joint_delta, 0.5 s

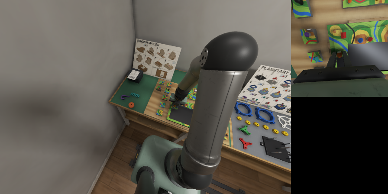R joints -23 30 -10 129 12 22 3, 418 94 45, 0 0 -100, 1 -100 0, 22. Torso joints 526. Base. Camera -2 176 724, 51 20 -84, 37 -93 0

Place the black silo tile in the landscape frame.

R461515473389495600530500 T501 B500500500
